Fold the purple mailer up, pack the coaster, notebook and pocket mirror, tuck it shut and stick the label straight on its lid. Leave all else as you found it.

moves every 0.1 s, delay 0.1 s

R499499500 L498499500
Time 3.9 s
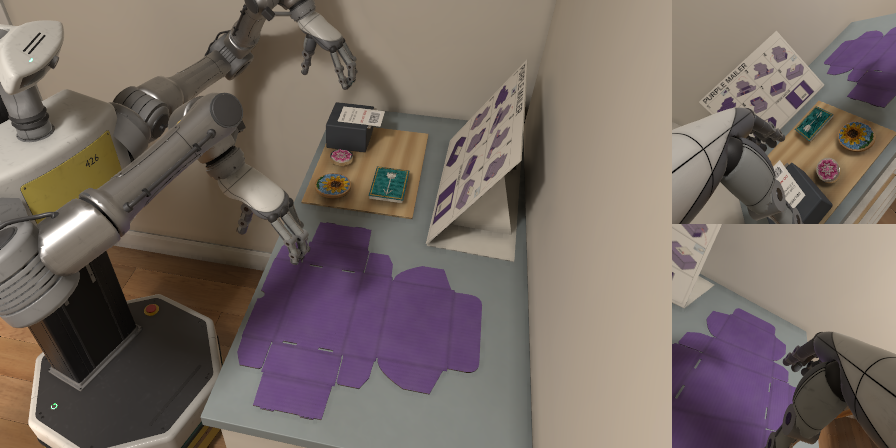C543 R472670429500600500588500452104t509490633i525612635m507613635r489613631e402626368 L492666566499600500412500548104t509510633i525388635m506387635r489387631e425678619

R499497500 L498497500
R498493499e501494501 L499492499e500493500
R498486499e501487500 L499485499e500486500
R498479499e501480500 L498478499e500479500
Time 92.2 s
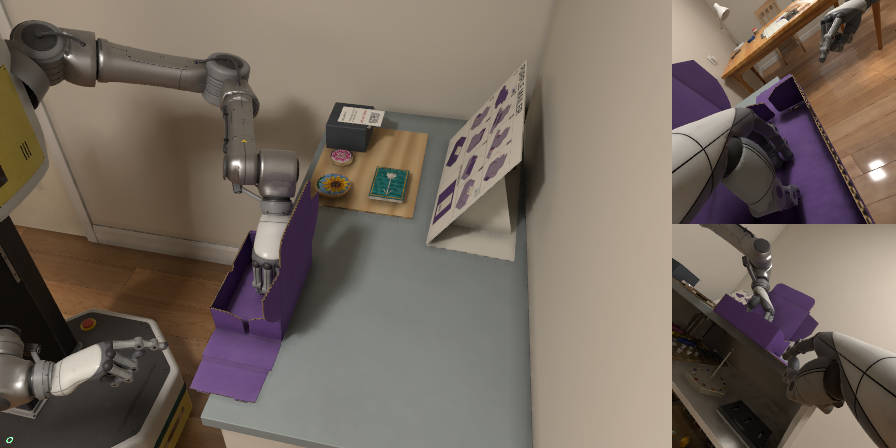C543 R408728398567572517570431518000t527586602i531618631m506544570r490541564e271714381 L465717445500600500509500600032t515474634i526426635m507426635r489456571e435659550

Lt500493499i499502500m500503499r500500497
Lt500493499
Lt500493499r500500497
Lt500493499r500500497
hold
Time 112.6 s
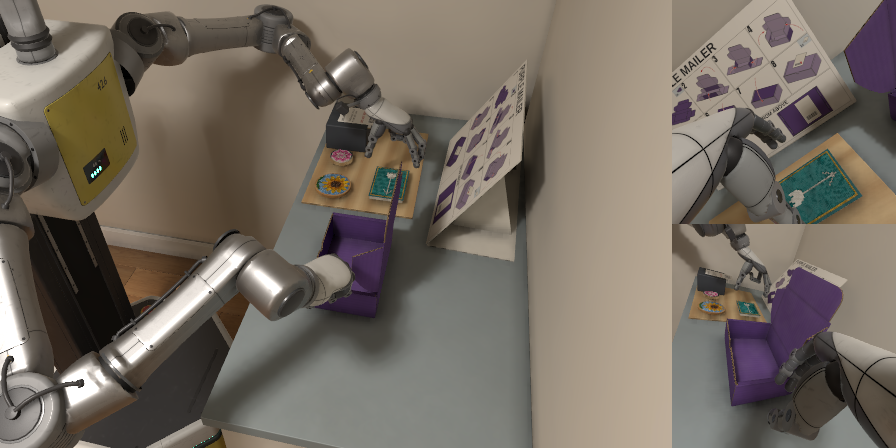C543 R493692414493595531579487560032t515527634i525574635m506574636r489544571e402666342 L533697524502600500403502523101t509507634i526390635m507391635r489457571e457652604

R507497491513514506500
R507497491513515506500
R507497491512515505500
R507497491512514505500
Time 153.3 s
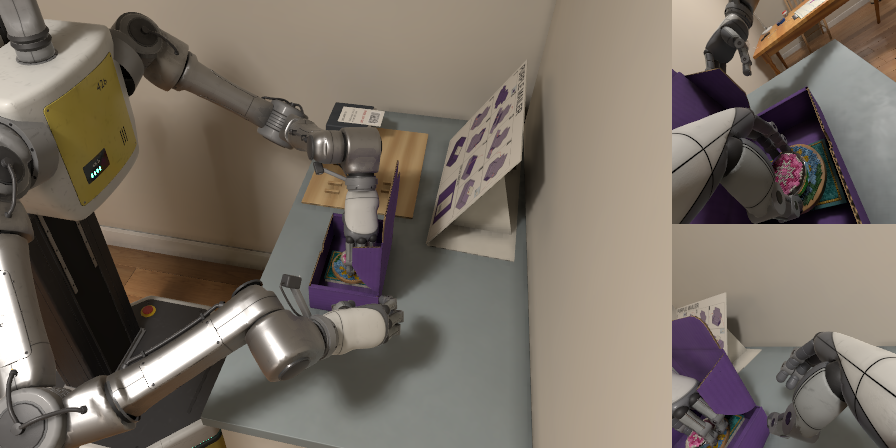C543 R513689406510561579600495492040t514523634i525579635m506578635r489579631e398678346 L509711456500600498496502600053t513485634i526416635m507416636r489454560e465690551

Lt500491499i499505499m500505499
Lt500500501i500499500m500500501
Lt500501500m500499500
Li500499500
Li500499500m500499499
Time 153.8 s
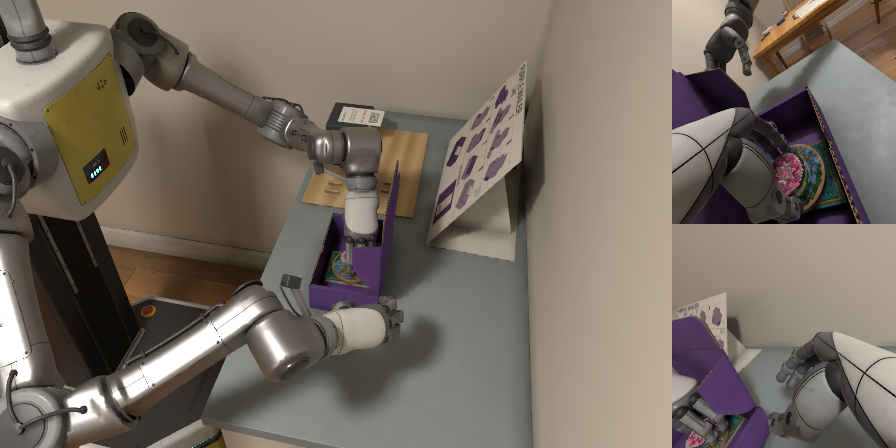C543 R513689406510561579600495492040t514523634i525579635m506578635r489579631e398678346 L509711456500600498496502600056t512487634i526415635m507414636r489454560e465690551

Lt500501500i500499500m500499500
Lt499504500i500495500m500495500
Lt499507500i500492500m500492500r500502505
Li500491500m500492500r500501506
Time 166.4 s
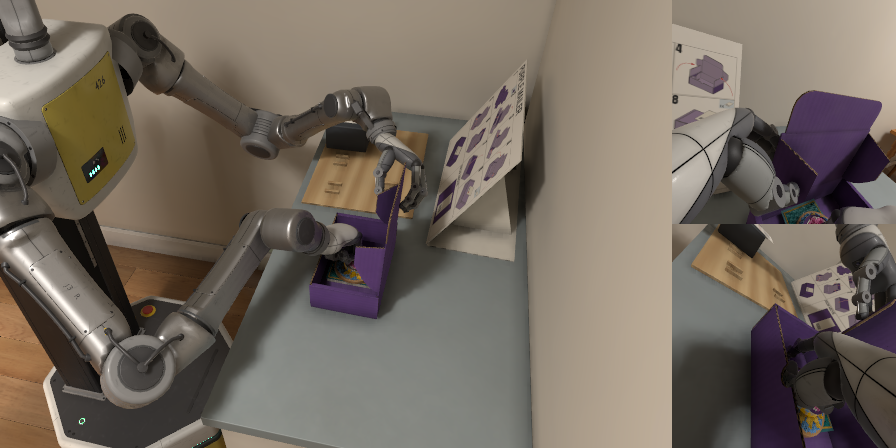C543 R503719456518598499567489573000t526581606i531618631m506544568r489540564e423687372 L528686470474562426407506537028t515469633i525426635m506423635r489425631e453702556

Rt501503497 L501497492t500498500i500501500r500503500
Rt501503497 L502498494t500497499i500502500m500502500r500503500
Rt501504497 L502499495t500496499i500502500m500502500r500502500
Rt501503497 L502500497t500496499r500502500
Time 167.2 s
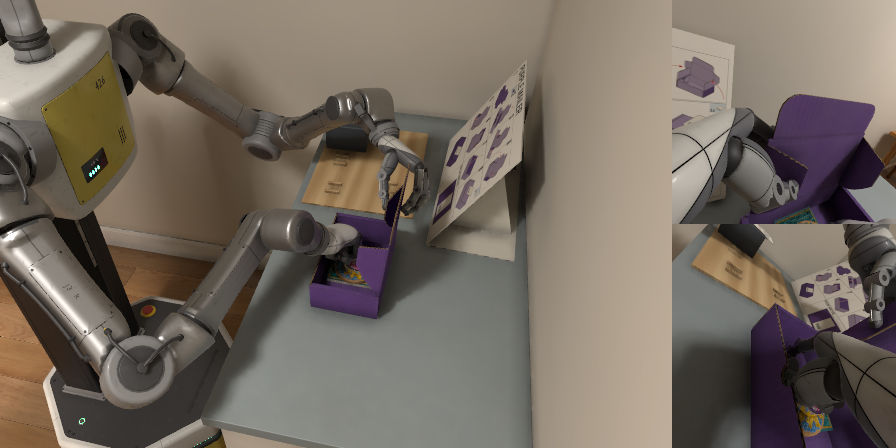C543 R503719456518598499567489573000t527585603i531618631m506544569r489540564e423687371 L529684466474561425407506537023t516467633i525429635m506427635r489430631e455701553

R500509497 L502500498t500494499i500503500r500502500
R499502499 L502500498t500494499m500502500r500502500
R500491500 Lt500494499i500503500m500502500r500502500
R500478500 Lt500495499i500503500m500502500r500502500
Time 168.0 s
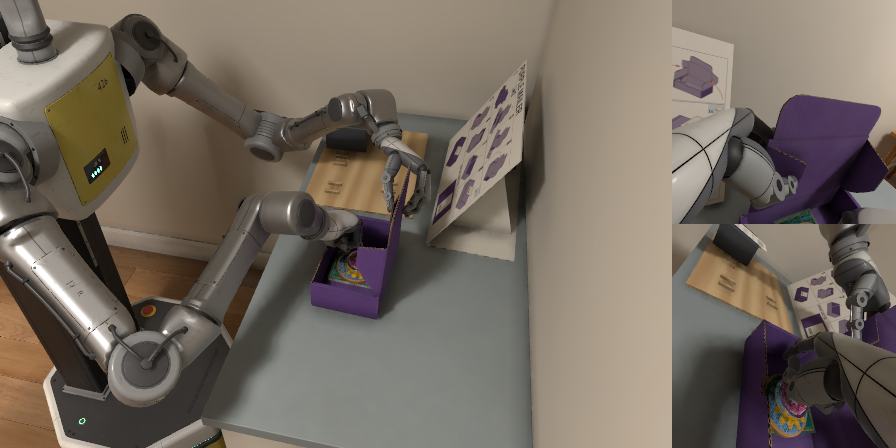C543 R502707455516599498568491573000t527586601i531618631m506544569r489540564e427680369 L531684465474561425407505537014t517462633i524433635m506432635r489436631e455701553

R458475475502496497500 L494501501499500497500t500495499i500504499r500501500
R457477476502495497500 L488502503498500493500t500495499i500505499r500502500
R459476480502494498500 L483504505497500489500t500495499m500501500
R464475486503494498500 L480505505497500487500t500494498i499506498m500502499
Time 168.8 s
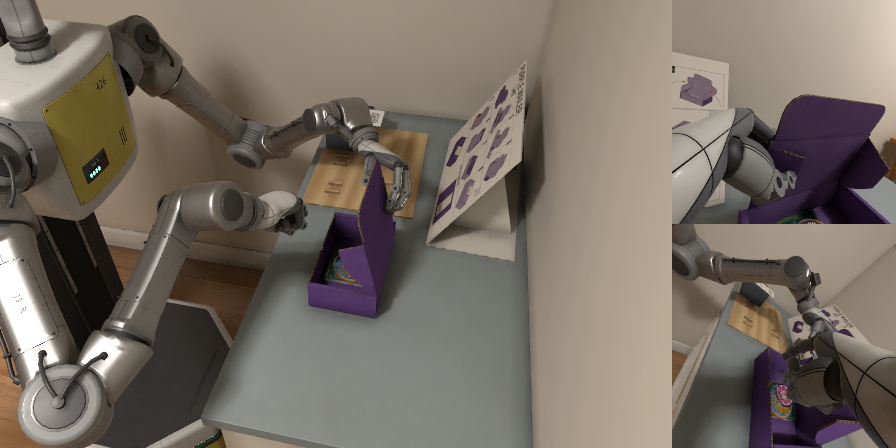C543 R476684445523597509555479581000t527585602i531618631m506544569r489540564e411670348 L522687468489562422411528536005t518457632i525435635m506436634r489438631e442710557

R502478522505495501500 L483516504497501488500t499490496r500503499
R501486514503497501500 L485517504497501490500t499489496i498510497m500504499
R500494507502498500500 L489516502498500493500t499489496i498508497
L492514501499500495500t499488496i499508498
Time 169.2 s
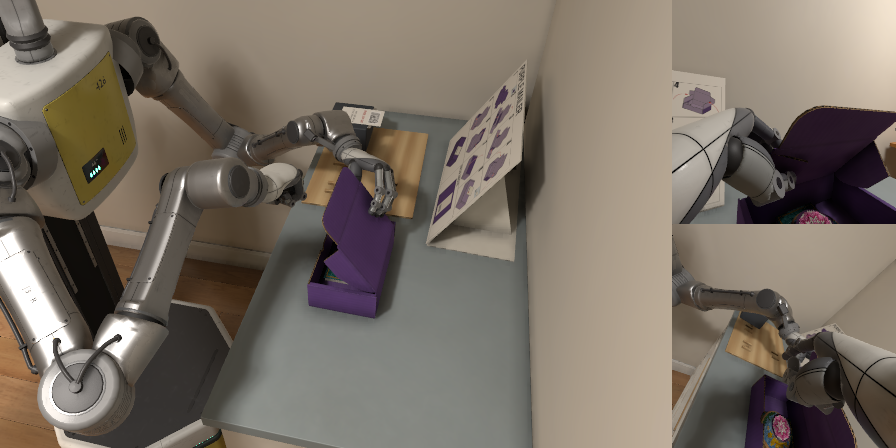C543 R476675454521596517549474583000t527585602i531618631m506544569r489540564e418666351 L516691469499559420418546534004t517457632i525438634m506436634r489436632e431716560

R500500500 L496510500t499486495i499506498
Lt499486495m500503499
Lt500484494
Lt499485494
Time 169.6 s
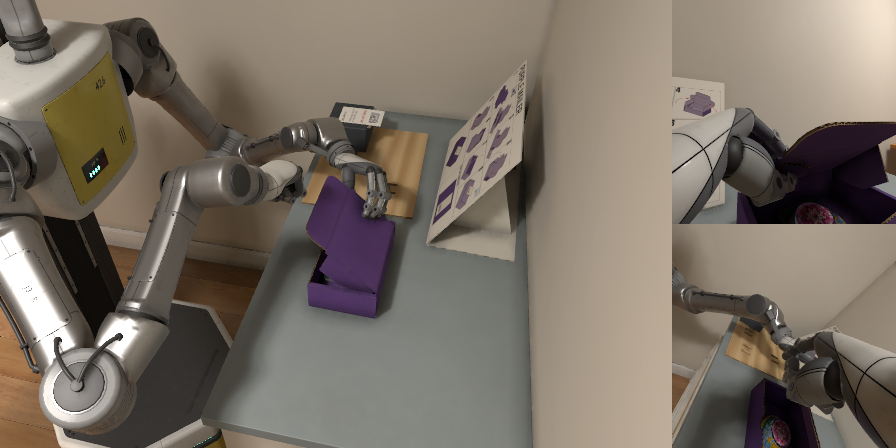C543 R477675455521596519549473583000t527585602i531618631m506544569r489540564e418667352 L513693470503558419421551534005t517459633i524439634m507436634r489435632e427718561

Lt499485494
Lt499485494
Lt499485495i500504499
R501500500 Lt499485495r500506498
Lt499485494
Lt499484494i499505498m500504499
Lt499484494
Lt499485494
R504500501 L500505499500500502500t499485495m499504499r499506498
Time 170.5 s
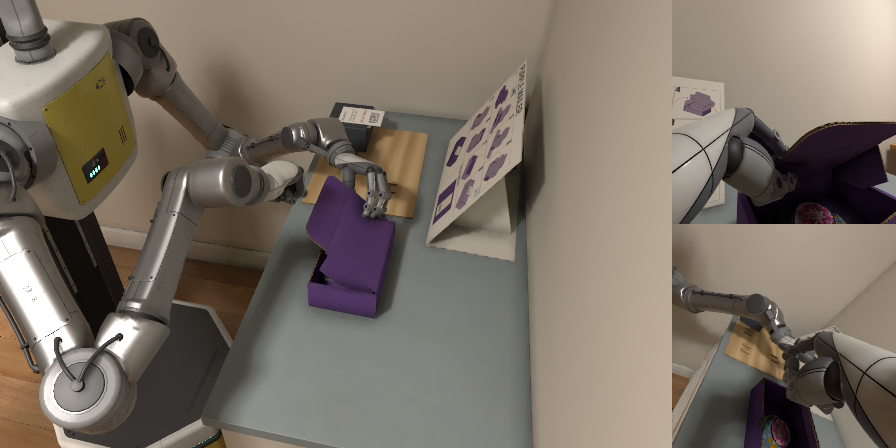C543 R477675455521596519549473583000t527585602i531618631m506544569r489540564e418667352 L514693470503558419421551534005t517459633i525439634m507436634r490435631e427718561

R513499501 L498505499500501503500t499485495
R525500502500501500500 L497505499500501504500t499484495i499504499
R535501502 Lt499484494r500506498
R530507502 Lt499484494r500506498
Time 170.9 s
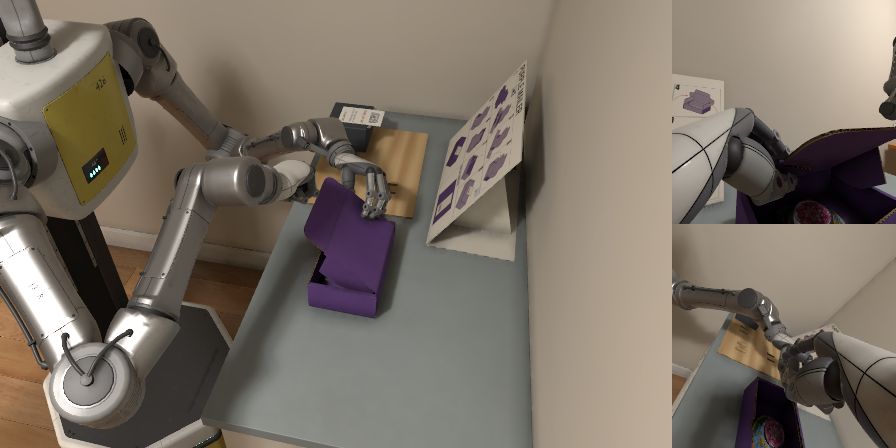C543 R484675455521596518549473583000t527585602i531618631m506544569r489540564e420666353 L513693470501558419420549534006t517460634i524440634m506435635r489434631e427718561

R513515502 Lt499484493m500505498
R498521501499500496500 Lt499484493
R491522502498500490500 Lt499484494r500506498
R490521502496500484500 Lt499483494i500503499
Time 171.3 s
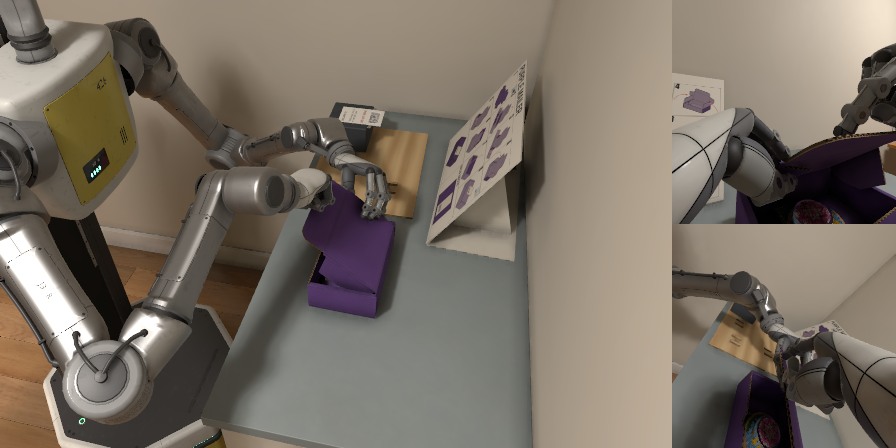C543 R489681456524595518548472583000t527585602i531619631m506544569r489540564e422669356 L513694470501558419420549534006t517460633i524440634m507436634r489434631e427718561

R491521502495500482500 Lt499482494r499505498
R494522501495500481500 Lt499481493i500501500
R498522501495500481500i501497501 Lt499481493i500499500r499505498
R502523500494501481500 Lt499480493m499504499r500505498
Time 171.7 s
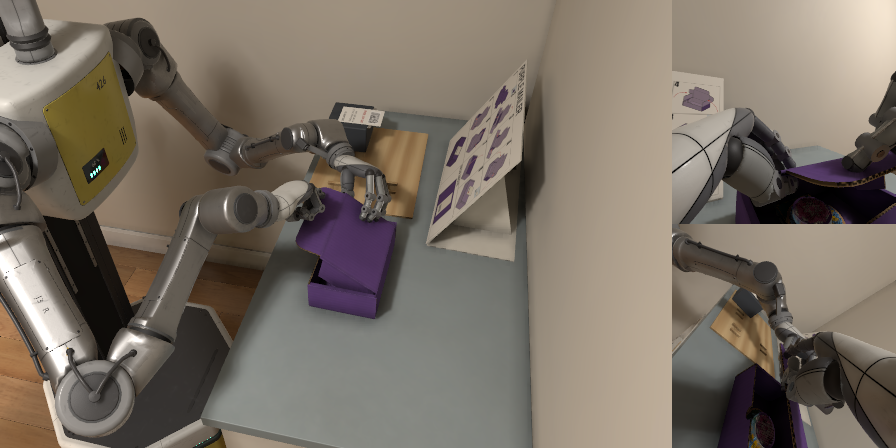C543 R487689456547587513540465585000t527585602i530621630m506544569r489540564e413682358 L513695470501558419420549535007t516462634i524442634m507436634r489433631e426718561

R506522498493501481500i501496502 Lt499480493i499505498m499503499r500504499
R510521497493501482500i501495502 Lt499480493
R515519496494501482500i500494502 Lt499481493m500505498
R516516496495501484500i499494502 Lt499482493i499504498
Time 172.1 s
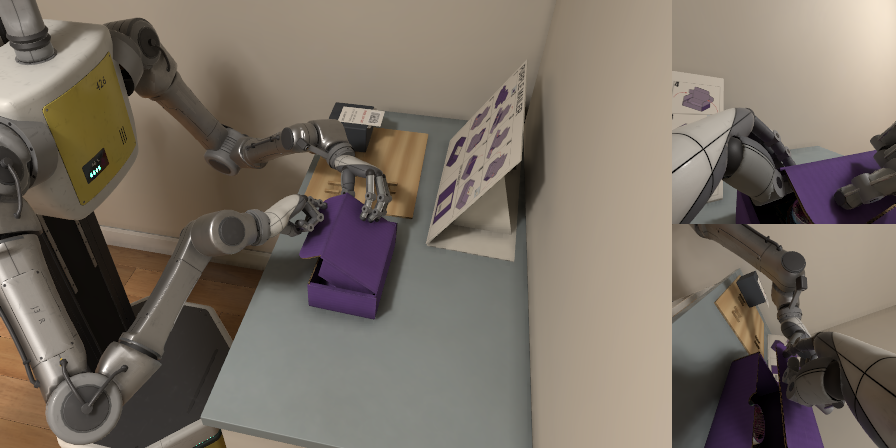C543 R491695455568573508531462587000t527585602i533621630m506544569r489540564e403694362 L513694470501558419420549534007t517461634i524442634m506435635r489432631e426718561

R514513496495501487500i498494502 Lt499482493
R509511497496501491500 L497501500t499482493
R503512498i498494503 L495505500500500499500t499483493e493504497
R499513499i498494503 L494508501499500497500t499483493
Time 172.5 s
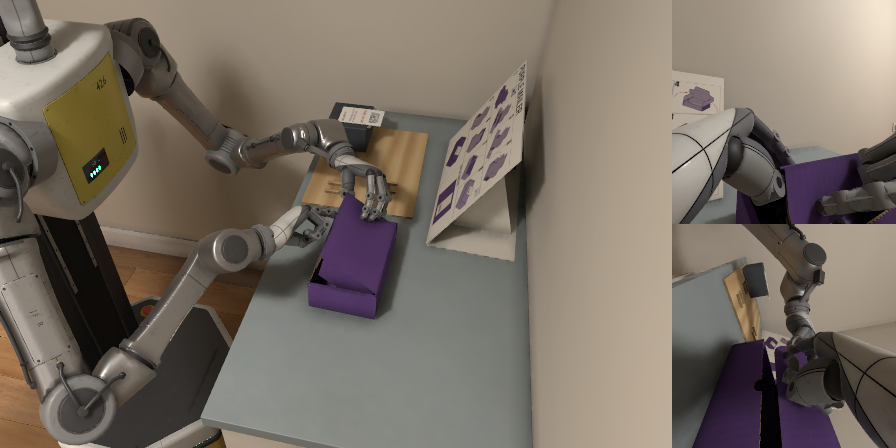C543 R496700454579561505524461589000t527585602i532620630m506544569r489540564e397701365 L513695470501558419420549534007t517461634i524441633m507434635r489431631e426718561

R497515500 L493511501499500496500t499483493
R496514500 L493512501499500497500t499482494m499507498r499506498
R496513500 L494513500499500499500t499482494
R495506501499502502500 L495512500500501500500t499482493r499507498
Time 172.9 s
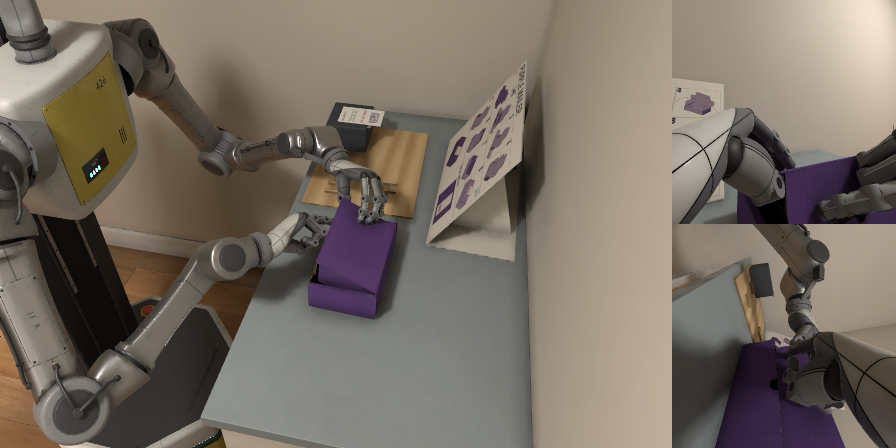C543 R494705455579560505524461589000t527585602i531619631m506544569r489540564e393704367 L511697470506556418424556533008t517461634i524441633m507433635r490429632e422720561

R492497501500501504500 L497510499501501502500t499482493i500504499m499509497r499506498
R491488500502501507500i499496501 Lt498483494r499508498
R491482498503501512500i500501499 Lt498483494r499507498
R494480495504500516500i501504498 Lt498483494
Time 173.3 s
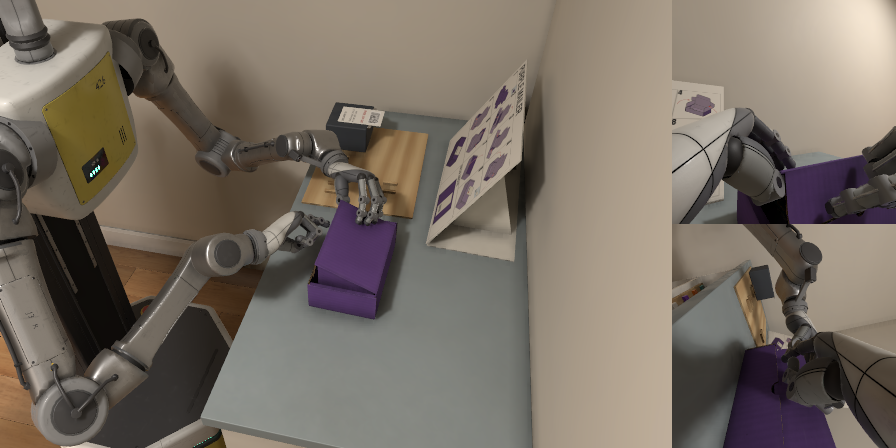C543 R491703455575566505528461588000t527585602i530614633m506544569r489540564e393704366 L511698470508555417426559532008t517460634i524440634m507431635r490428631e420721562

R497481491504500518500 Lt498483494
R500482488504500518500 Lt498484494
R502482488504500519500i500501500 Lt498483494r499507498
R504484488505500519500 Lt498483493
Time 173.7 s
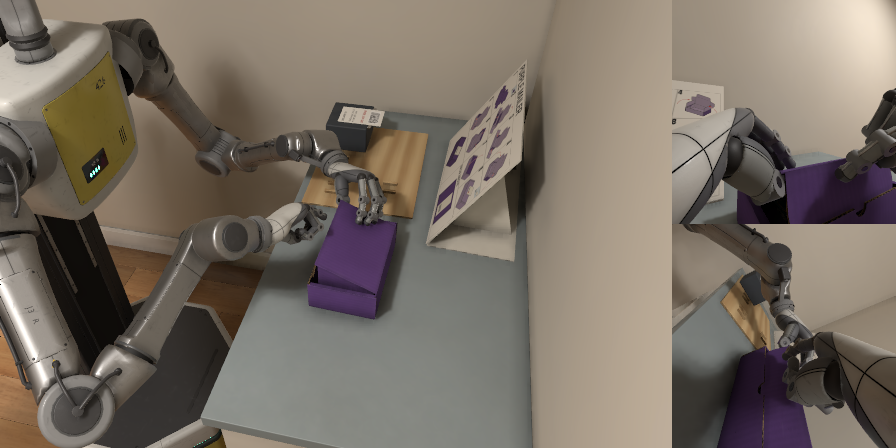C543 R489697451557582509537465586000t527585602i531618631m506544569r489540564e403691358 L511698470507555417426559532008t517460634i524440634m507431635r490427631e420721563

R506487487505500519500 Lt498483493
R511494486505500518500 Lt498484493
R517502485504500518500 Lt498484494m499511497
R519507486504500515500 Lt498484494r499506498
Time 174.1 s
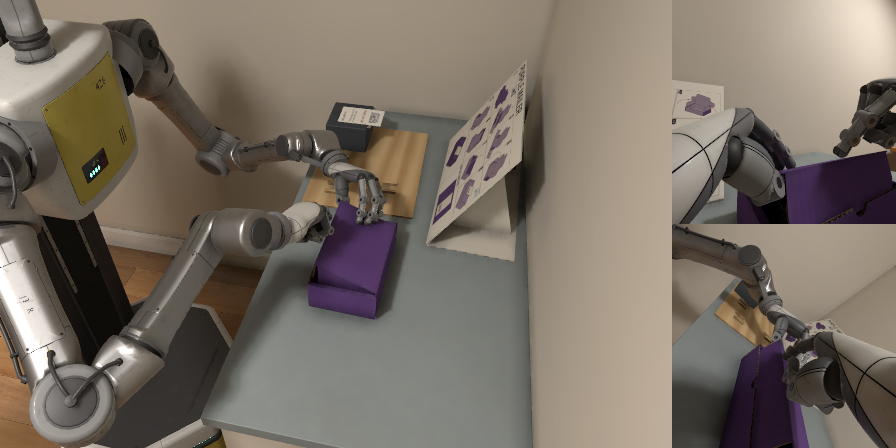C543 R492694446535593515546470584000t527585602i531618631m506544569r489540564e410675351 L511698470507555417426559532008t517460634i524440634m507431635r490427631e420721563

R515507489503500511500 Lt498483494
R508504493502500506500 Lt499483494
R503501497 Lt499483494
R500500500500500501500 Lt499483494m499511496
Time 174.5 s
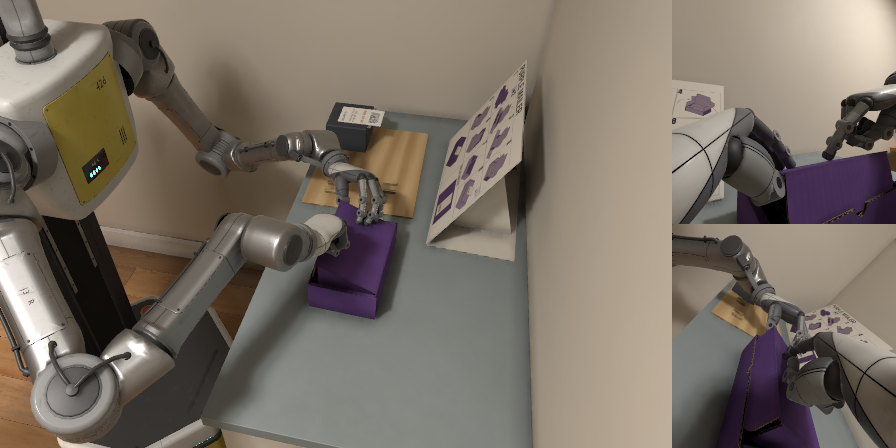C543 R497696442521596519549473583000t527585602i531618631m506544569r489540564e414667350 L511698470507555417426558532008t517460634i524441634m507431635r490427631e420721563

Lt499483494r499506499
Lt499483494
L498506499t499492497i500502499m499506498r499503499
R500500500 L499505499t500501500i500501500m500501500r500501500
L499503499i500499500m500499500r500499500
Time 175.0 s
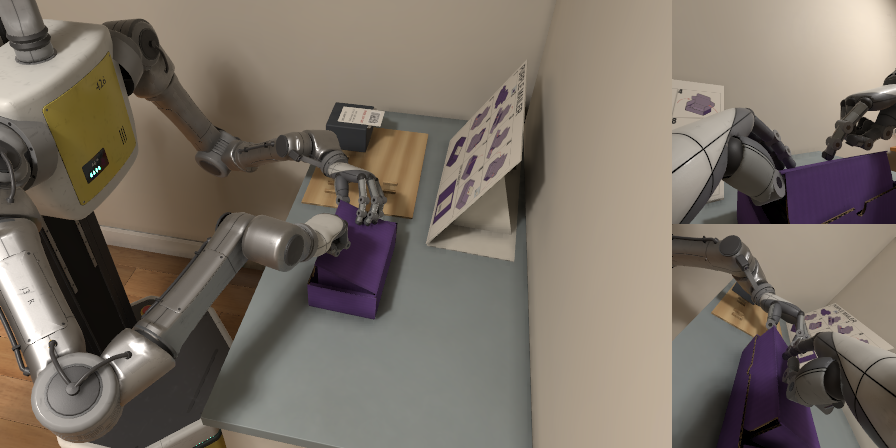C543 R497696443521596518550474583000t527585602i531618631m506544569r489540564e415667350 L511698470507555417425558532008t517460634i524440634m507431635r490427631e420721562

L500502499502501504500
L500500500t500500499i500499500m500499500r500499500
L500498500501500503500
L500497502t500499500i500499500
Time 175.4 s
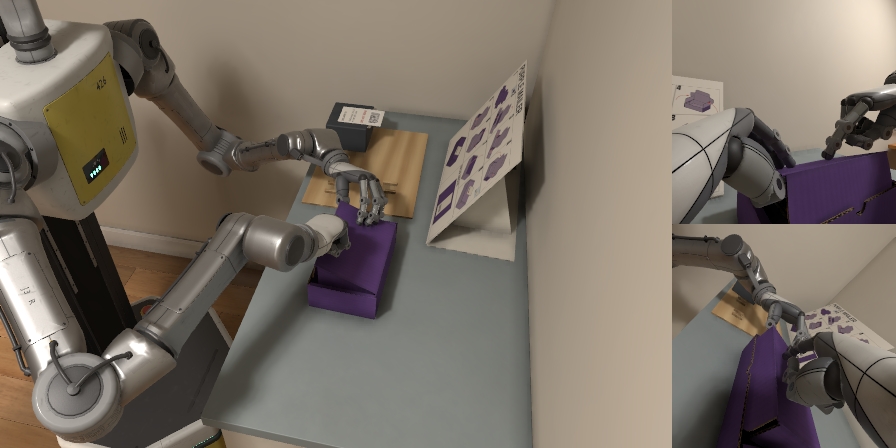C543 R497697442521596518550474583000t527585602i531618631m506544569r489540564e415667350 L511699470505557418424556534013t516464634i525439634m508429635r490424631e421720563

L501497506
L502498511t500501500i499497500m500498500r500498500
L503498517t500500499i500498500
L503498522i500499500
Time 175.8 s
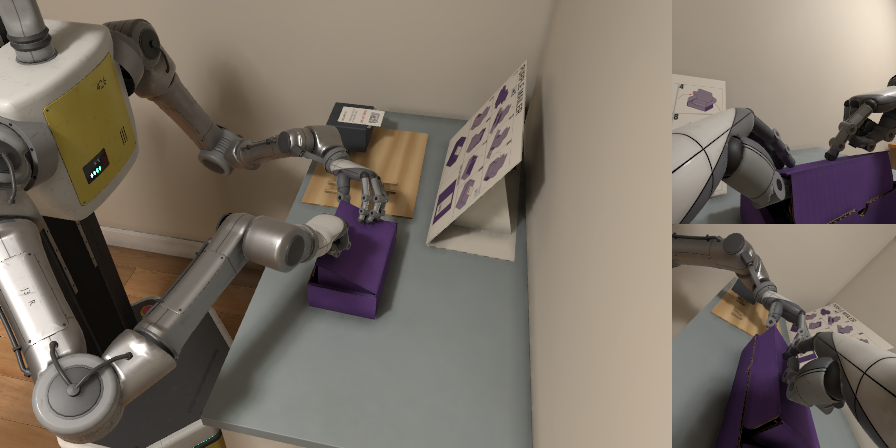C543 R497696442521596518550473583000t527585602i531619631m506544569r489540564e415667350 L511698472504557418423554534016t516465634i524437634m508429635r490424631e422720564

Ri501500500 L503497525m500501500r500501500
L506496532t500503500i500495501m500498500r500498500
L510494542500500501500t499506501i500492501m499498500r499497500e504485532
R498502501 L509487547501500503500t499506501r499498500
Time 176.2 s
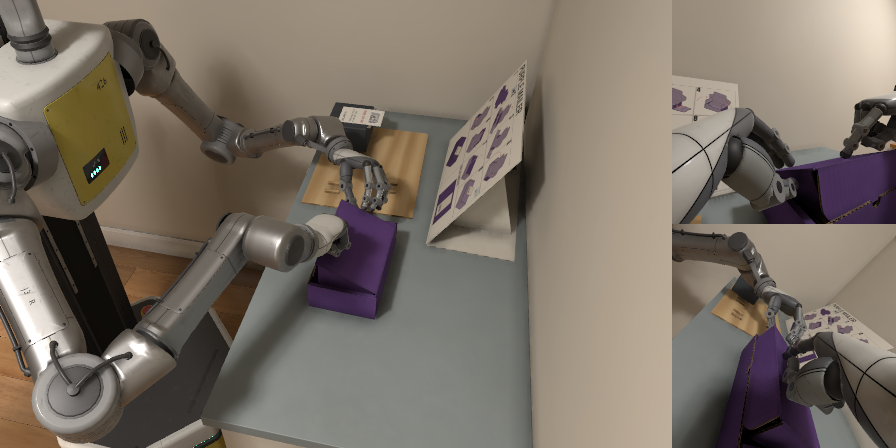C543 R497696442521596518550473583000t527585602i531619631m506544569r489540564e415667350 L513697483504557418423554534018t516466633i525435634m508427635r490423631e422716573

R497506501 L506476546502500507500i500496500m499500500r499500500
R495511501i501499500 L502471538502501508500t500502500i500498500r500502500
R494514502 L500475527502501507500r500502500
R495515502 L499484515501500505500r500503500
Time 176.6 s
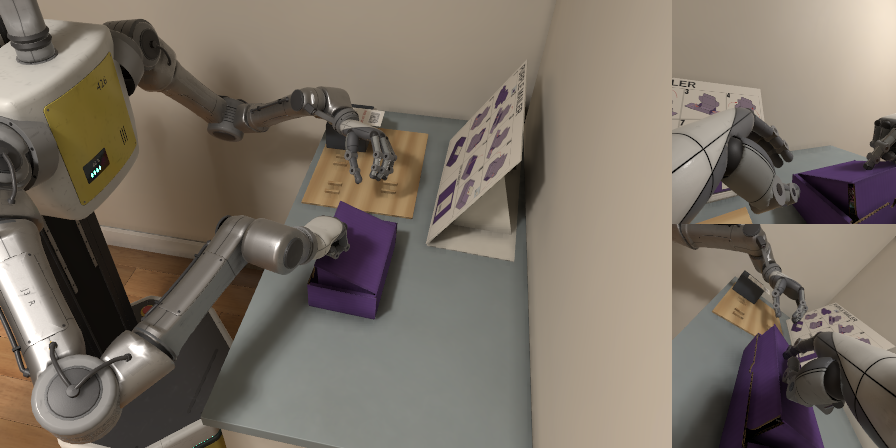C543 R496699443521596519550473583000t527585602i531620631m506544569r489540564e414669350 L516689501500559419419547535029t515472634i525427635m507426635r489421631e424708588

R495514501 L499492506
R496512500i501498501 L499497501r500503500
R497511500
R497511500
